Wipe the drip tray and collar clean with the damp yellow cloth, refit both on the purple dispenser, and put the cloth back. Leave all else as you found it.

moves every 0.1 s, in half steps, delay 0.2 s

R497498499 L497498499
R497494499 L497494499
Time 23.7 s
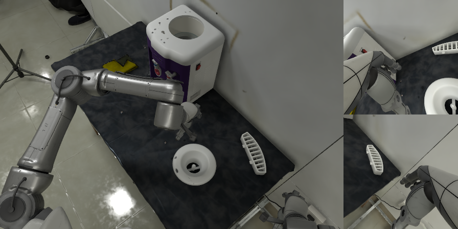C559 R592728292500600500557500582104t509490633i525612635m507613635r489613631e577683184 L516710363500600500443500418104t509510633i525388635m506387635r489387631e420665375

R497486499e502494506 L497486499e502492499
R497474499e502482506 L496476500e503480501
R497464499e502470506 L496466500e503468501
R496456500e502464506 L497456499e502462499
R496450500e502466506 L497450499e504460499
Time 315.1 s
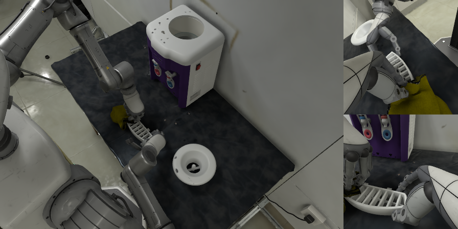C559 R475762376464582544577500564039t514523634i525577636m507578636r488571631e504731255 L454754400479597509438479576001t516464635i525447635m506446637r489449631e400633440

Rt500518496 Lt503478493
Rt500518496 L499498496503500503500t503478493
Rt500518496 L500496496510500509500t503478493e510506498
Rt500518496 L501496493515500511500t503478493
Rt500518496i499489497 L501498493516500513500t503478493
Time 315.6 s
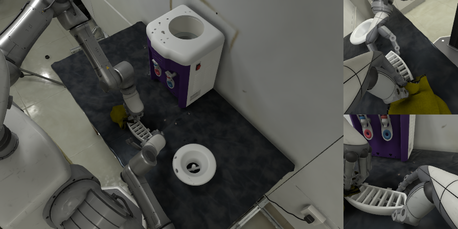C559 R475762376464582544577500564039t514523634i525577636m507578636r488571631e504730255 L455753400476596513439475575001t516464636i525447635m506446637r489449631e401633440

Rt500518496 L501498493513500512500t503478493
Rt500518496 L501498493509500507500t503478493
Rt500518496i499490498 L501498493t503478493
Rt500518496 L501500493t503478493
Rt500518496 L501500493t503478493
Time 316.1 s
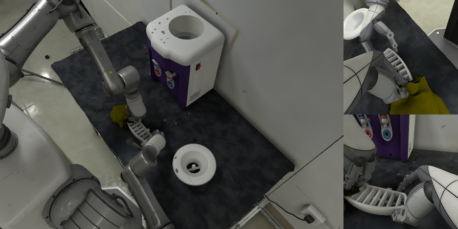C559 R476762376463582544577500564039t514522634i525577636m507577636r488571631e504730255 L455753398468592522441463572001t516464636i525447635m506446637r489449631e407632437

Rt500518496 Lt503478493
Rt500518496 Lt503478493
Rt500518496 Lt503478493
Rt500518496 Lt503478493
Rt500518496 Lt503478493
Rt500518496 Lt503478493
Rt500518496 Lt503478493
Rt500518496 L497498499t503478493
Rt500518496 Lt503478493
Rt500518496 Lt503478493
Rt500518496 Lt503478493
Rt500518496 Lt503478493
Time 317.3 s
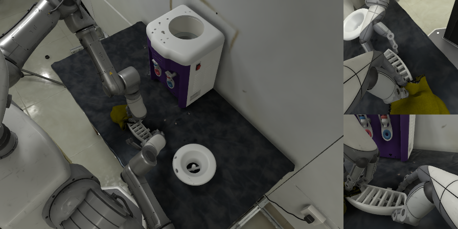C559 R475762376464582544577500564039t514522634i525577636m507577636r488571631e504730255 L455753398468592522441463572001t516464636i525447635m506446637r489449631e408633437

Rt500518496 L503500503t503478493
Rt500518496 L509502507t503478493
Rt500518496 L502500499503500501500t503478493
Rt500518496 L491500488t503478493
Rt500518496 L483500483t503478493
Rt500518496 L483500483t503478493
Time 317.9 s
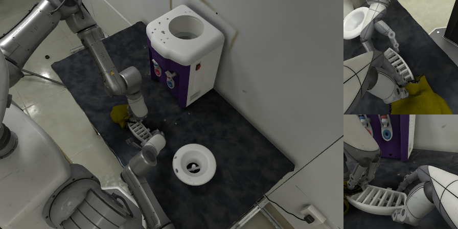C559 R476762376464582544577500564039t514522634i525577636m507577636r488571631e504730255 L456754398468592523442462572001t516464636i525447635m506446637r489449631e409633437

Rt500518496 L495502493t503478493
Rt500518496 L509504505t503478493
Rt500518496 L515504511t503478493
Rt500518496 L517504510t503478493
Rt500518496 L504502500t503474491i497512495m500509495
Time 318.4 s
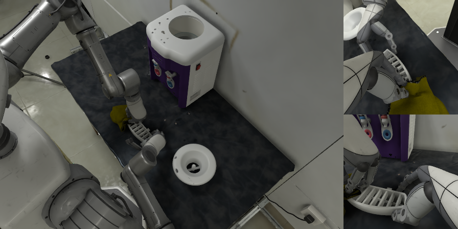C559 R476762376464582544577500564039t514522634i525577636m507577636r488571631e504730255 L457755398468592523442462572001t516464636i525447635m506446637r489449631e409634437

Rt500518496i498489498 L489502489t503478493i498511496m500508496
Rt500518496 L481504484t503478493
Rt500518496 L483504483t503476492i496511496
Rt500518496 L495502493t503472490i495511495m499509495
Rt500518496 L509502505t504469488i495514494m499510494
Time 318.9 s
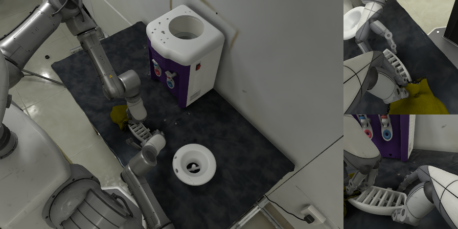C559 R475762376464582544577500564039t514522634i524577636m507577636r488571631e504730255 L455756395468592523442462572001t516464636i526448635m507446637r489449631e408636437

Rt500518496 L517502510t504466486i495517492m499511494
Rt500518496 L519500510t505463483i496520490m499512493
Rt500518496 L506500500t505460481i497522489m499513493
Rt500518496 L491502488t505460481
Rt500518496 L484502483t505461482i495521490
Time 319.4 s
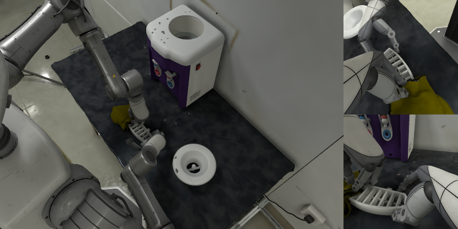C559 R476762376464582544577500564039t514522634i524577636m506577636r488571631e504730255 L458756397468592523442462572000t516463635i524447635m506446637r489449631e410636436

Rt500518496 L484502483t505461481
Rt500518496 L495502493t505461482
Rt500518496i500490498 L508502503t505461482
Rt499518496 L516502509t505461482
Rt499518496 L519502510t505461482
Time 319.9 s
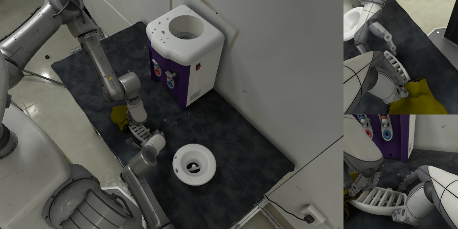C559 R475762376464582544577500564039t514522634i524577636m506577636r488571631e504730255 L457756395468592523442462572000t516463635i524448635m502448636r489451631e410637437

Rt499518496 L506502500t505461482
Rt499518496m500493498 L491502488t505461482
Rt499518496 L483502483t505461482
Rt499518496 L483500483t505461482
Rt499518496 L495502493t505461482
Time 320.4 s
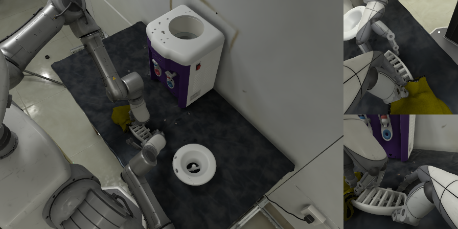C559 R475762376463582544577500564039t514522634i525577636m507577636r488571631e504730255 L458757394468592523442462572000t516463635i524448635m502448636r489450631e411638436

Rt499518496 L508502503t505461482
Rt499518496 L510502504t505461482
Rt499518496 Lt505461482
Rt499518496 Lt505461482
Rt499518496 Lt505461482
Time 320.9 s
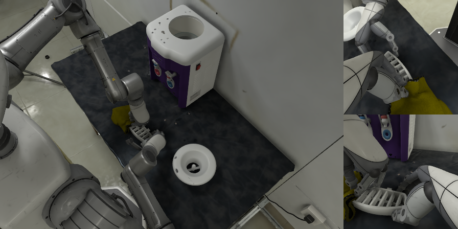C559 R476762376463582544577500564039t514522634i525577636m507577636r488571631e504730255 L459757394468592523442462572000t516463635i524448635m502448636r489450631e412638436

Rt499518496 L497498499t505461482
Rt499518496 L494492502t505461482
Rt499518496 L492484507497500499500t505461482
Rt499518496 L487482512t504467486i496517492m503509495
Rt499518496 L483484517t503475491i497512495m504507497
Rt499518496 L475488529t502479493i498510496m503506497
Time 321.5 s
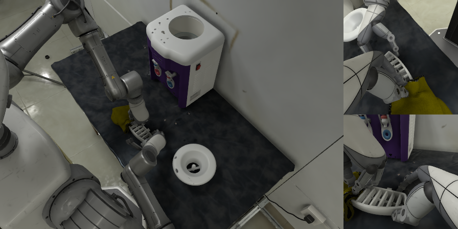C559 R475762376463582544577500564039t514522634i525577636m507577636r488571631e504730255 L457755395468592522441463572000t516463635i524448635m503448636r489450631e409635437

Rt499518496 L465492538t502479493
Rt499518496 L469494536t503477492i497512495m499508496
Rt499518496 L476496527t503473490i496513494m499509495
Rt499518496 L482500520t504470488i496515493m500510494
Rt499518496 L487502516t503476492i498512495m501508496
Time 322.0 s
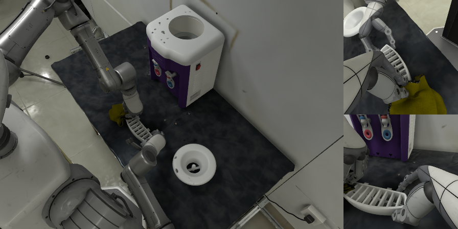C559 R475762376464582544577500564039t514522634i525577636m507577636r488571631e504730255 L450753404469592522441463572001t516464635i524447635m505447637r489449631e401632440

Rt499518496 L494502507t502479493i499512495
Rt499518496 L500502496t502479493m499508496
Rt499518496 Lt503475491i496513495m498509495
Rt499518496 Lt503476492
Rt499518496 Lt502479493i497511496m499508496
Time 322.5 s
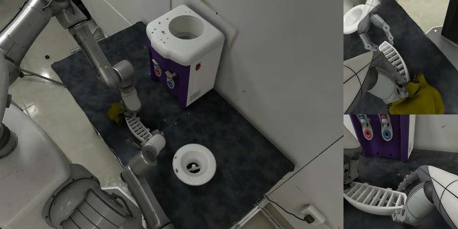C559 R475762376464582544577500564039t514522634i525577636m507577636r488571631e504730255 L449753406468592522441463572001t516464635i525447635m506446637r489449631e400632440

Rt499518496 Lt503478493
Rt499518496 L499498498t503478493
Rt499518496 L500496496509500507500t502479493e528492489
Rt499518496m500494498 L502492495519500514500t502479493
Rt499518496 L506490493525500520500t502479493
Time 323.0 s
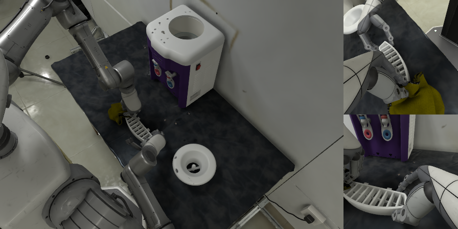C559 R475762376464582544577500564039t514522634i525577636m507577636r488571631e504730255 L449753406466591524442460571001t516464635i526448635m505446637r489449631e402631439

Rt499518496 L505492491529498523500t503478493
Rt499518496i498489497 L504494494525500518500t503475491i495511495m500509495
Rt499518496 L502496495517500510500t503471489i495513494m500510495
Rt499518496 L503500492509500505500t503478493i497510496m500508496
Rt499518496i499490498 L503506490t503479493
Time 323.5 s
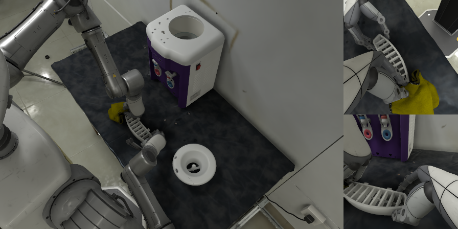C559 R476762376463582544577500564039t514522634i524577636m507577636r488571631e504730255 L450751405452577542450437560001t516464636i525448635m506446636r489449631e417628432

Rt499518496 Lt503478493
Rt499518496 L499502498t503478492
Rt499518496 Lt503478492
Rt499518496 Lt503478492
Rt499518496 Lt503478493
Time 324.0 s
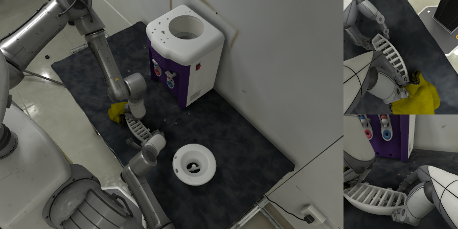C559 R475762376464582544577500564039t514522634i524577636m507577636r488571631e504730255 L451752404452576543451436559001t516465635i526449635m506446636r489449631e419629431

Rt499518496 L503502503t503478493
Rt499518496 L507508508t503478493
Rt499518496 L500512500t503478492
Rt499518496 L489512489t503478492
Rt499518496 L484506487497500499500t503478493
Rt499518496 L484502487493500494500t503478493
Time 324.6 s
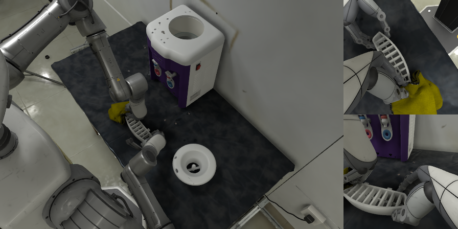C559 R476762376464582544577500564039t514522634i524577636m507577636r488571631e504730255 L451754405452576543451436559001t516465635i526449635m506446636r489449631e420632431

Rt499518496 L494502496491500493500t503478493
Rt499518496 L505502507491500493500t503478493
Rt499518496 L512502513491500493500t503478493
Rt499518496 L512500513491500493500t503478493
Rt499518496 L501500502491500493500t503478493
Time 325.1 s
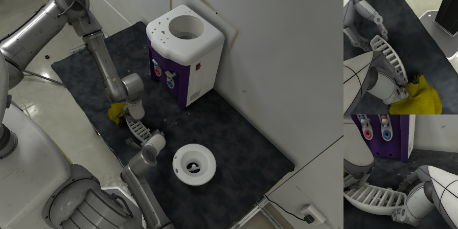C559 R475762376464582544577500564039t514522634i524577636m507577636r488571631e504730255 L451756404456581537448443563001t516465635i526449635m506447636r489449631e415633434

Rt499518496 L488502492493500492500t503478493
Rt499518496 L482502488493500492500t503478493
Rt498518496i500490498 L482500488491500493500t503474491i496511495m500509496
Rt498518496 L494500496491500493500t504471489i495513494m500510495
Rt498518496 L507502506493500494500t504468487i495515493m500511494
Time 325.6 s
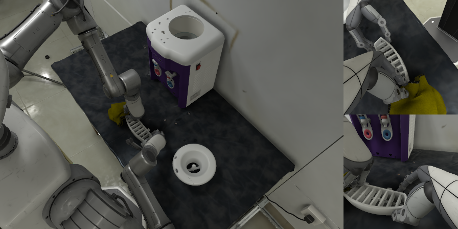C559 R475762376464582544577500564039t514522634i524577636m507577636r488571631e504730255 L450756403461587531445451568001t516464635i526449635m505447636r489449631e408634437

Rt498518496 L514502509t504465485i493516493
Rt498518496 L514502507t505462483i492516492m500513493
Rt498518496 L504502500t505460482i493518491
Rt498518496 L491502488t505460482
Rt498518496 L483500483t505461482
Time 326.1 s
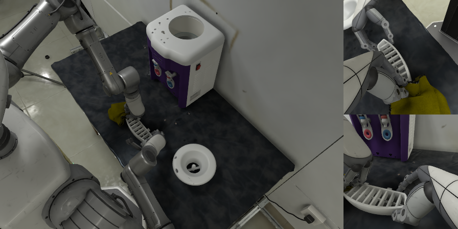C559 R476762376463582544577500564039t514523634i525577636m507577636r488571631e504730255 L453756404464589527443456569000t516464635i526450635m503448636r489449631e407635438

Rt498518496 L483500483t505461482
Rt498518496 L494502491t505461482
Rt498518496 L510502503t505461482
Rt498518496 L517502510t505461482
Rt498518496 L517500510t505461482
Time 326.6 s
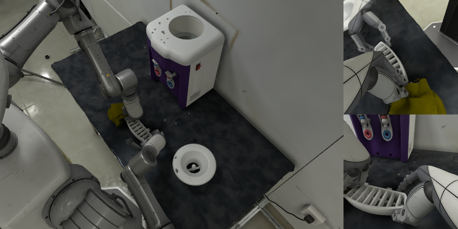C559 R475762376464582544577500564039t514522634i525577636m507578636r488571631e504730255 L451757401464589527443456569000t516463635i526449635m502448636r488450631e407635438

Rt498518496 L506500500t505461482
Rt498518496 L490500487t505461482
Rt498518496 L484500481t505461482
Rt499518496 L484502483t505461482
Rt499518496 L495502493t505461482
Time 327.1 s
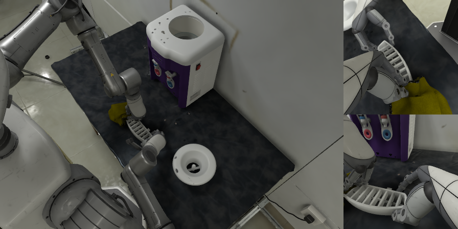C559 R476762376463582544577500564039t514522634i525577636m507578636r488571631e504730255 L452757401464589527443456569000t516463635i526449635m502448636r489450631e407636438

Rt499518496 L507502501t505461482
Rt499518496 L510502504t505461482
Rt499518496 L505500502t505461482
Rt499518496 Lt505461482
Rt499518496 Lt505461482
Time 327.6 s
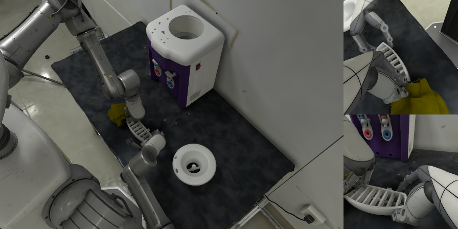C559 R476762376463582544577500564039t514522634i525577636m507578636r488571631e504730255 L453757401464589527443456569000t516463635i526449635m502448636r489450631e408636437

Rt499518496 L498498501t505461482
Rt499518496 L491486510t505461482
Rt499518496 L484476524497500499500t505461482
Rt499518496 L483476539491500488500t504467486i494515493m503509495
Rt499518496 L485480553480502478500t504467486
Rt499518496 L484484569473502470500t505464484i494517492m503511494
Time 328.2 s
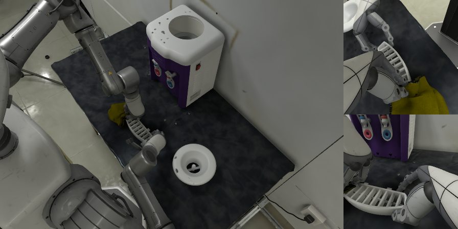C559 R476762376463582544577500564039t514522634i525577636m507578636r488571631e504730255 L451753404466590526443458570000t516463635i526449635m502448636r488450631e402632440

Rt499518496 L487486576471500464500t505461482i493518491m501512493
Rt499518496 L490488573473500465500t505461482
Rt499518496 L489490563475502471500t505461482i494519490
Rt499518496 L491492549480502478500t505462482
Rt499518496 L496494532487502484500t505462482
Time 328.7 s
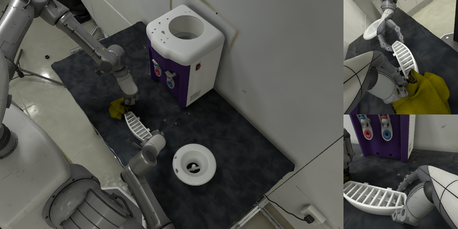C559 R475762376464582544577500564039t514522634i525577636m507578636r488571631e504730255 L449750422495600503436494577000t516462635i526448635m509446637r489449631e370642446

Rt499518496 L498496516t505462482
Rt499518496 Lt504469486i494517492m496512493
Rt499518496 L501500497500500500500t503477491i496513494m497510495
Rt499518496 Lt502481494i496511496m499509496
Rt499518496 L499498498t502480494
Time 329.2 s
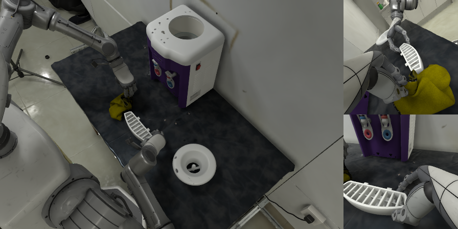C559 R475762376464582544577500564039t514522634i525577636m507578636r488571631e504730255 L449749428505600495437507577000t516462635i527448635m505445637r489449631e364649445

Rt499518496 Lt502480493i495509496
Rt499518496 Lt502480493
Rt499518496 Lt502481493i496511496
Rt499518496 L500498496t502481493m499510495
Rt499518496 L497500486507500508500t502480493
Rt499518496 L494502474516500517500t502480493e546454503
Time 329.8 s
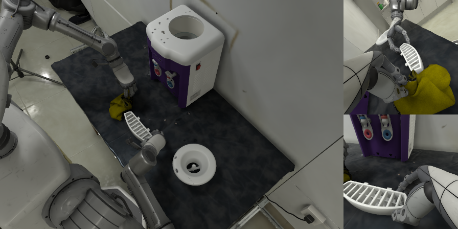C559 R475762376464582544577500564039t514522634i525577636m507578636r488571631e504730255 L449749428505600495437507577000t516462635i526448635m507445637r489449631e364649445

Rt499518496 L493504460525500529500t503476491i495511495m500510495e585424498
Rt499518496 L490506452532498537500t503472489i495513494m500511494
Rt499518496 L486506449535498538500t504469487i495515493m499512494e619432480
Rt499518496 L486506449532498537500t504465485i497518491m498512493e597466478
Rt499518496 L489508457527498530500t505462483i497519491m498512493
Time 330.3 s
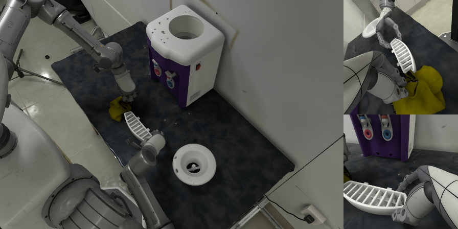C559 R475762376464582544577500564039t514522634i525577636m507578636r488571631e504730255 L446751421481597514438477575000t516464635i522448635m507447636r489449631e386630443

Rt499518496 L494506470522500522500t505460481i494519490
Rt499518496 L504502473512500513500t505461482m497513493
Rt499518496 L510502472504500505500t505460482
Rt499518496 L515500473t505461482
Rt499518496 L516500474t505461482i493518491
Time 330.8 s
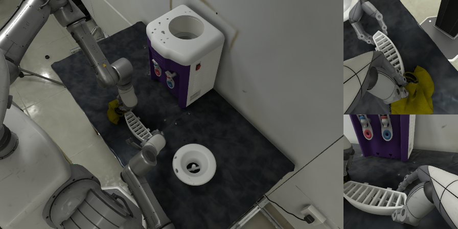C559 R475762376464582544577500564039t514522634i525577636m507578636r488571631e504731255 L445752411461586532445450567000t516463635i526449635m509446636r489449631e401630439

Rt499518496 L514498477t505461482
Rt499518496 L512496480t505461482
Rt499518496 L512494482t505460482
Rt499518496 L510494483t505460482
Rt499518496 L506496489t505460482
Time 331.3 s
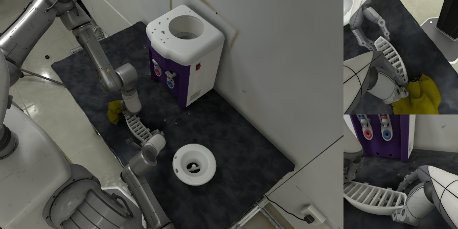C559 R475762376464582544577500564039t514522634i525577636m507578636r488571631e504731255 L448752406461586532445450567000t516464635i526450634m509446637r489449631e406631438

Rt499518496 Lt505460482
Rt499518496 Lt505460482
Rt499518496 Lt505460482
Rt499518496 Lt505460482
Rt499518496 Lt505460482
Rt499518496 L499498492t505460482
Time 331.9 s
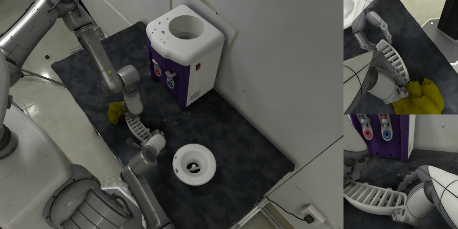C559 R475762376464582544577500564039t514522634i525577636m507578636r488571631e504731255 L450752404461586532445450567000t516464635i526450635m509446637r489449631e407631437

Rt499518496 L499498487t505460482
Rt499518496 L501498487t505460482
Rt499518496 L502500488t505460482
Rt499518496 L503504490t505460482
Rt499518496 L504508494t505460482
Rt499518496 L502508495t505460482
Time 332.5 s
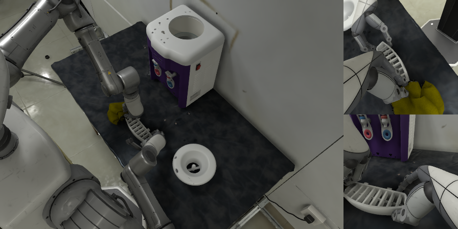C559 R475762376464582544577500564039t514522634i525577636m507578636r488571631e504731255 L451752402461586532445450567000t516464635i526450635m509446637r489449631e408632437

Rt499518496 L499506496t505463483i494517491m497512493
Rt499518496 Lt504468487i495514493m497511494
Rt499518496 Lt504465485i495516492
Rt499518496 Lt504466486i495516492
Rt499518496m500494498 Lt503474491i497512495m498509496
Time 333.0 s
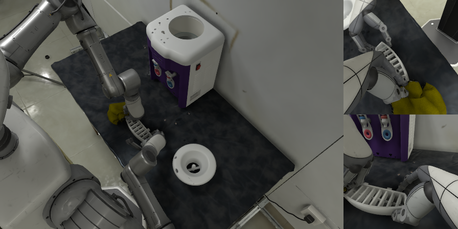C559 R475762376464582544577500564039t514522634i525577636m507578636r488571631e504731255 L451753401461586532445450568000t516463635i525448635m509446637r489449631e409634437

Rt499518496 L500500500t502479493i498510496m498508496
Rt499518496 L507500506501498502500t502479493
Rt499518496 L512500508t503478493
Rt499518496 L504500500t503478493
Rt499518496i498489498 L491500488t503478493
Rt499518496 L483502483t503478493
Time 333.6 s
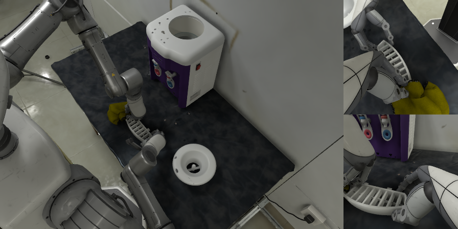C559 R476762376464582544577500564039t514522634i525577636m507578635r488571631e504731255 L453754402460586532445450567001t516464636i526449635m507446637r489449631e410634436

Rt499518496 L481504486t503478493
Rt499518496i499490498 L494504496t503478493
Rt499518496 L509502505t503478493
Rt499518496 L517500510t503478493
Rt499518496 L517500510t503478493
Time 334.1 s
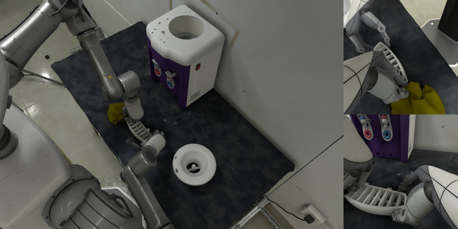C559 R475762376464582544577500564039t514523634i524577636m507578635r488571631e504731255 L452755401460586532445450567001t516464636i526449635m507446637r489449631e410635437

Rt499518496 L503500501t503478493
Rt499518496 L489502489502500499500t503478493
Rt499518496 L481502484t503478493
Rt499518496 L481504484t503478493
Rt499518496 L495504493t503478493
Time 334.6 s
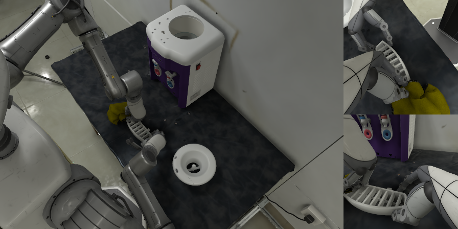C559 R475762376463582544577500564039t514522634i524577636m507578635r488571631e504731255 L452755400460586532445449567001t516464636i526449635m507446637r489449631e410636436

Rt499518496 L509502505t503478493
Rt499518496 L517500510t503478493
Rt499518496 L517500510t503478493i496508497
Rt499518496 L503500501t503478493
Rt499518496 L487502490t503478493
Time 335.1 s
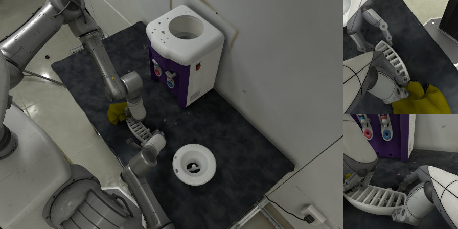C559 R476762376464582544577500564039t514523634i524577636m507578635r488571631e504731255 L454756401460586532445449567001t516464636i526449635m507446637r489449631e411636436

Rt499518496 L481502484t503478493
Rt499518496 L483500485t503476492i497509496
Rt499518496 L495502493t503473490i496511495m499510495
Rt499518496 L509502505t504469488i495513494m498511494
Rt499518496 L515502511t504466486i495514493m498512494
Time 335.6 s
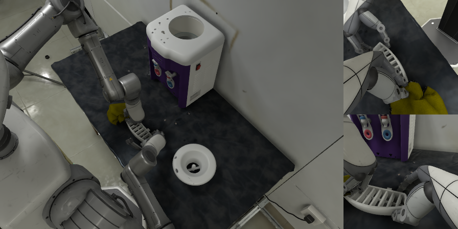C559 R475762376464582544577500564039t514522634i524577636m507578635r488571631e504731255 L451756399460586532445449567000t516464636i525450634m507446637r489449631e410637437

Rt499518496 L517502510t505463483i494516492m499512493
Rt499518496 L505500502t505460481i493517491m500513492
Rt499518496 L490500491t505461482m498513493
Rt499518496 L483502483t505461482
Rt499518496 L483502483t505461482i494519490
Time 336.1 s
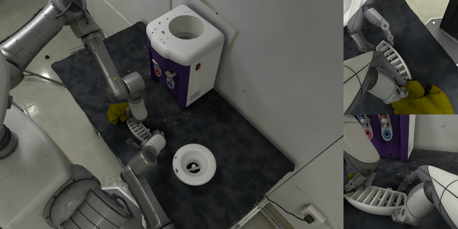C559 R476762376463582544577500564039t514522634i524577636m507578635r488571631e504731255 L453757400460586532445449567000t516463635i525449635m505446636r489449631e411637436

Rt499518496 L493502494t505461481
Rt499518496 L509502505t505461481
Rt499518496 L517502510t505461481
Rt499518496 L515502511t505461482
Rt499518496 L505502502t505461482
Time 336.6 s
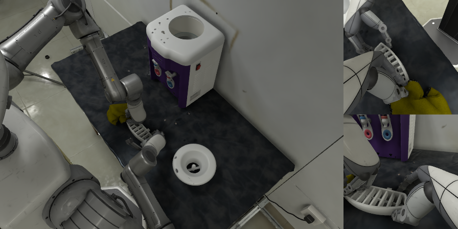C559 R475762376463582544577500564039t514522634i524577636m507578635r488571631e504731255 L454757399460586532445449567000t516463635i525449635m503447636r489449631e412638436

Rt499518496 L492502490t505461482
Rt499518496 L483502483t505461481
Rt499518496i500490498 L481502484t505461481
Rt499518496 L493502494t505461482
Rt499518496 L506502504t505461482
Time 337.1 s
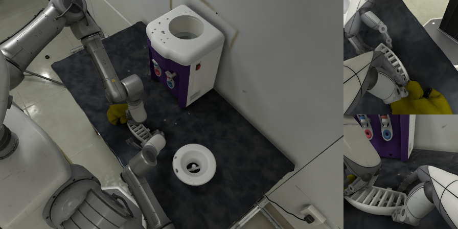C559 R475762376463582544577500564039t514522634i524577636m507578635r488571631e504731255 L453757397460586532445449567000t516463635i525449635m503447636r489449631e411639436

Rt499518496 L515504511t505461482
Rt499518496 L517504510t505461482
Rt499518496 L504502500t505461482
Rt499518496 L490502491t505461482
Rt499518496 L483502485t505461482
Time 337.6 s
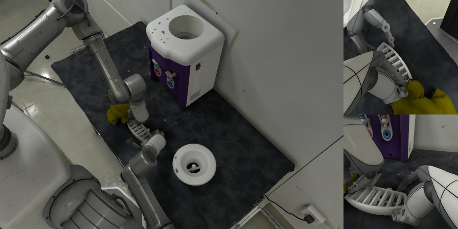C559 R476762376463582544577500564039t514522634i525577636m507578635r488571631e504731255 L456757398460586532445449567000t516463635i525449635m503447636r489449631e413639435

Rt499518496 L483502483t505461482
Rt499518496 L494502491t505461481
Rt499518496 L507504501t505461481
Rt499519496 L508504503t505461482
Rt499518496 Lt505461482
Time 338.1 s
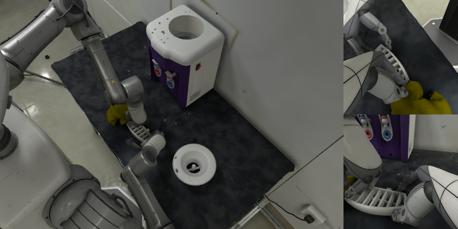C559 R475762376464582544577500564039t514522634i525577636m507578635r488571631e504731255 L454757397460586532445449566000t516463635i525449635m503448636r489449631e413639435

Rt499518496 Lt505461482
Rt499518496m500494499 L500502500t505461482
Rt499518496 L501500502t505461482
Rt499518496 L494488511t505461482
Rt499518496 L484474526497500497500t505461482
Rt499518496 L480470547488500486500t505464483i494518491
